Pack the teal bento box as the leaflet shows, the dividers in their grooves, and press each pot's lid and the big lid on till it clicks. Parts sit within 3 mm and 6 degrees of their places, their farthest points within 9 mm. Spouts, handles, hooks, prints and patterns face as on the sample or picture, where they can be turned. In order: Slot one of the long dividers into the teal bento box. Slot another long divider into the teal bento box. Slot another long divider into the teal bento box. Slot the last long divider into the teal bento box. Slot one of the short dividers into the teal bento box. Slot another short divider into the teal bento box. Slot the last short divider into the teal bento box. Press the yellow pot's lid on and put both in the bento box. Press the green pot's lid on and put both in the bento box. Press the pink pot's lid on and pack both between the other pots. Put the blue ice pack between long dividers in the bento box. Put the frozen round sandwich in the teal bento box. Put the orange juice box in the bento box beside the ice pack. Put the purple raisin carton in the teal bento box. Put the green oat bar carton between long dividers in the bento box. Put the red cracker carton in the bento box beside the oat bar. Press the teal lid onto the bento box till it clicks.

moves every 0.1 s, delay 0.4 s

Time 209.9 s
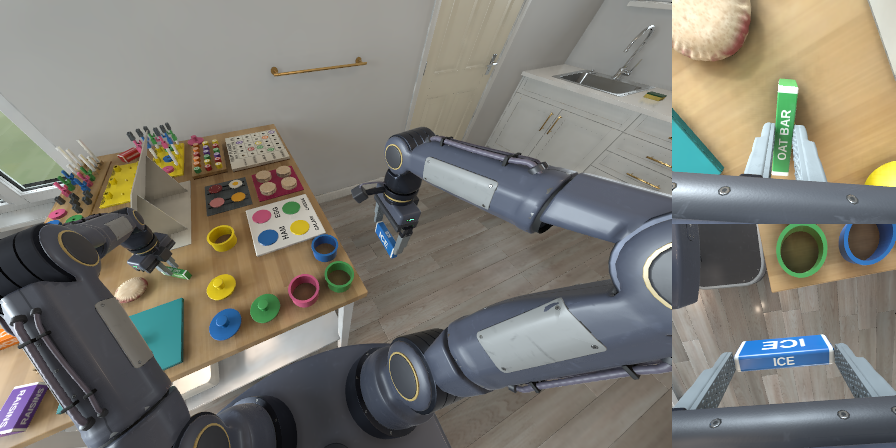C549 R531612340500600500469500595095e568538273 L363667346500600500520500598017e400567290 E481549

L509456491500505500500
L517458483500511500500
L522465477500516500500
L524471474500518500500
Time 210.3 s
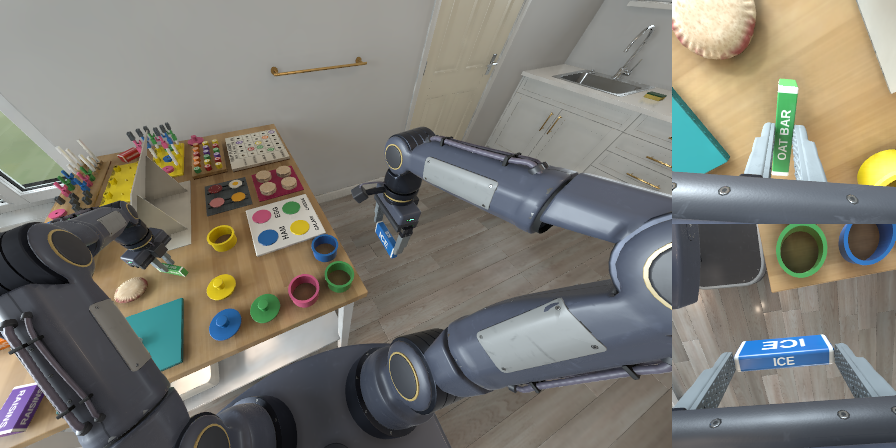C549 R531612340500600500469500595095e569538273 L363661346500600500520500598017e401564289 E481549

L525477473499519500500
L526478472499520500500
L526480472500520499500
L527480472500520499500
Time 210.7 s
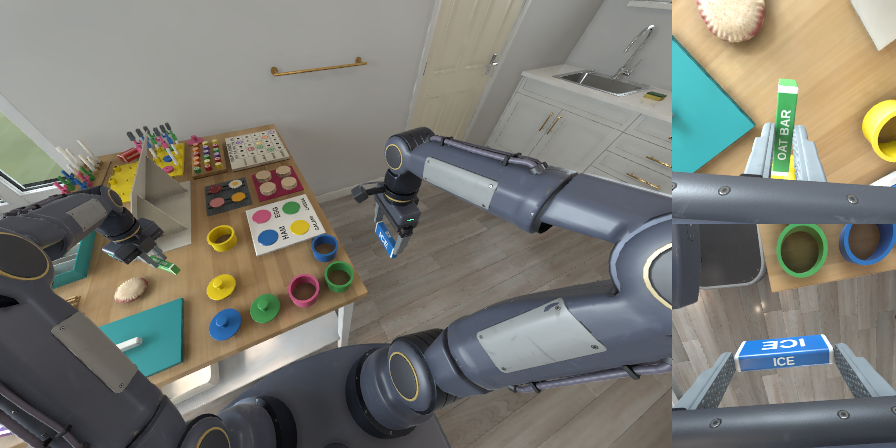C549 R531612340500600500469500595095e568538273 L370643339500600501537500593017e406553278 E481549

L527479472500520500500
L527479472500520500500
L526479471499519500500
L526479472499519500500
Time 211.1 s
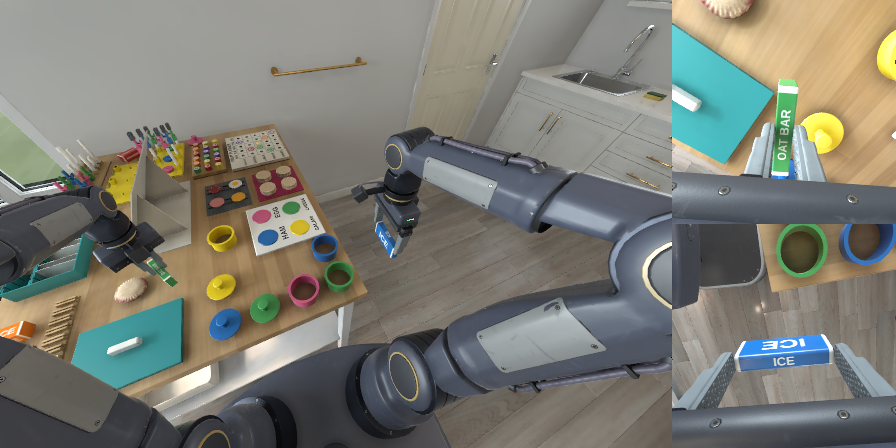C549 R530612340500600500469500595095e568538273 L380635329500600500559500581017e410544264 E481549

L526480472499519500500
L527479472500519499500
L526479472500516499500
L525480473500512500500
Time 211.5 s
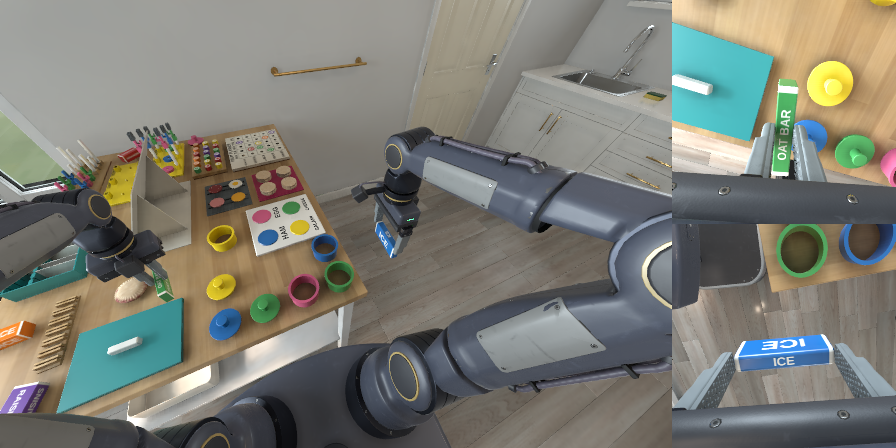C549 R530612340500600500469500595095e568538273 L392625316500600500582500557017e413539247 E481549

L520484478499507500500
L512490486
L506496494
hold
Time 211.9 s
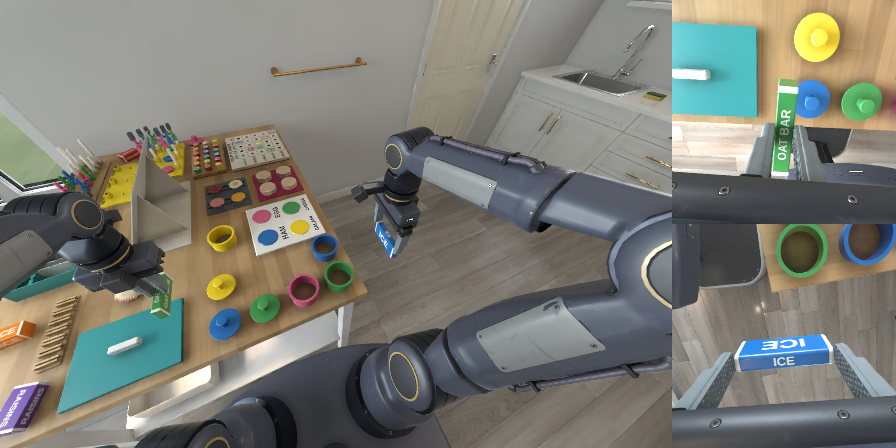C549 R530612340500600500469500595095e568538274 L403617304500600500594500534017e416537231 E481549

hold
hold
L500499499
hold
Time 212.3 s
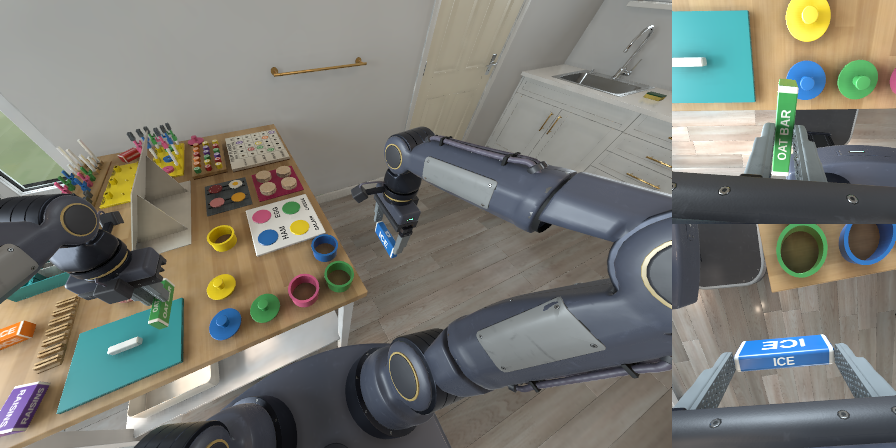C549 R530612340500600500469500595095e568538274 L408613299500600500595500531017e417538223 E481549

B499503500
B498508500
B498514500
B497519501
B495525501
B493531501
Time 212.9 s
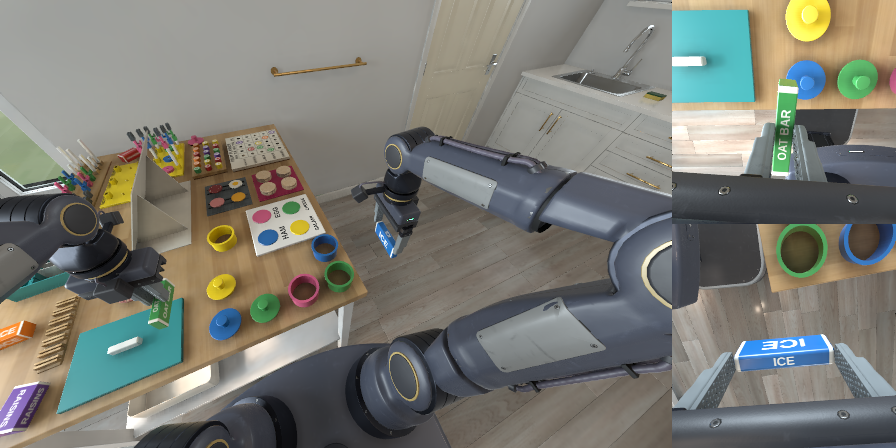C549 R530612340500600500469500595095e568538273 L408613299500600499595500531017e416538223 E481549

B493535501
B492540502
B491545502
B490550502
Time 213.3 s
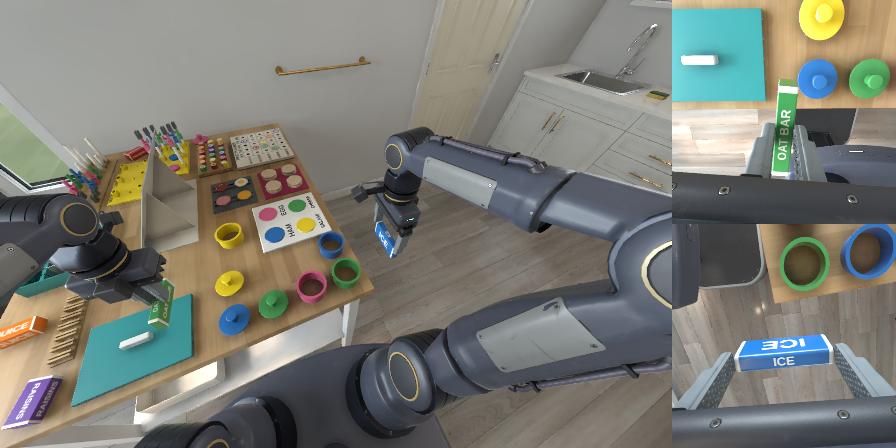C549 R530612340500600500469500595095e568538273 L408613299500600499595500531017e416538223 E481549

B490555502
B489558502
B488561502
B487563502
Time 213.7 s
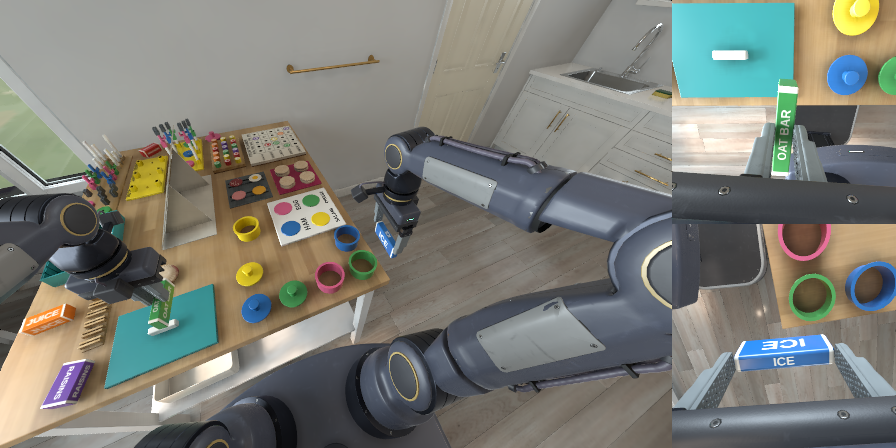C549 R530612340500600500469500595095e565538272 L408613299500600499595500531017e414538222 E481549

B487568502
B487569503
B486573503
B485572503
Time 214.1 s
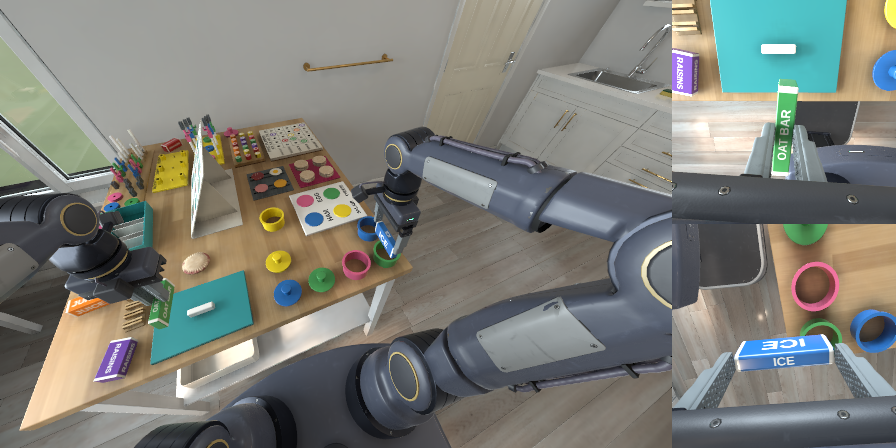C549 R530612340500600500469500595095e568538274 L408613299500600499595500531017e417538224 E481549

B485572503
B485575503
B485575502
B485574502
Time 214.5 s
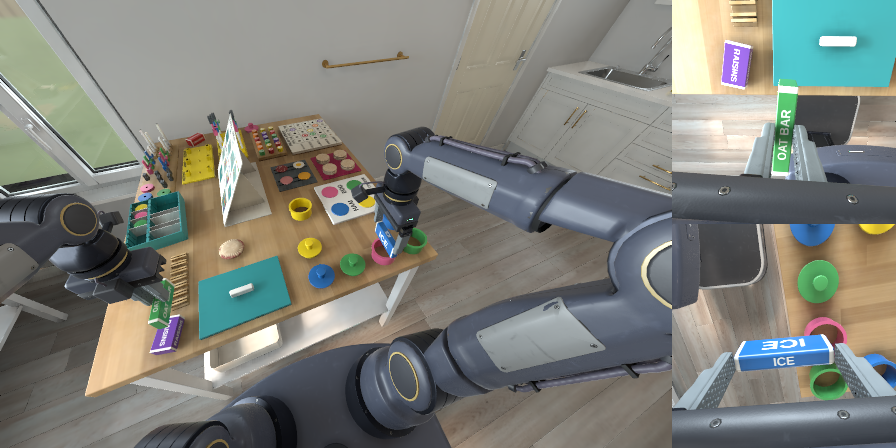C549 R530612340500600500469500595095e568538273 L408613299500600499595500531017e417538223 E481549

B486573503
B486573503
B486571503
B486568502
